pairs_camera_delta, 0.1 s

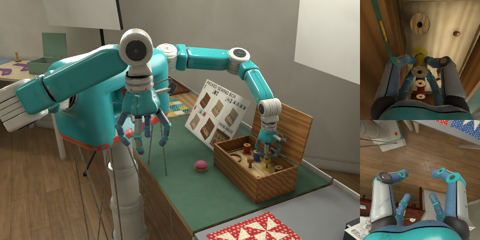R -81 48 771, 4 92 40, -9 40 -91, 65, tips 0 -40 123, 39 0 123, 0 39 123, -40 0 123. L 363 145 1399, 7 90 42, -36 42 -84, 26, tips 0 20 123, 20 0 123, 0 -19 123, -19 0 123. Base. Camera 825, -3 -92 -40

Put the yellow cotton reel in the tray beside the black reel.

R: position x=+0 y=+0 z=+0 grip=-1 index index_x=+0 index_y=+0 index_z=+0 middle middle_x=+0 middle_y=+0 middle_z=+0 ring ring_x=+1 ring_y=+0 ring_z=+0 | L: position x=+0 y=+3 z=+2 grip=-15 thumb thumb_x=+1 thumb_y=-15 thumb_z=-7 index index_x=-17 index_y=+0 index_z=-8 middle middle_x=+4 middle_y=+22 middle_z=-12 ring ring_x=+19 ring_y=+0 ring_z=-9 | base forward=+0 left=+0 turn_left=+0.0
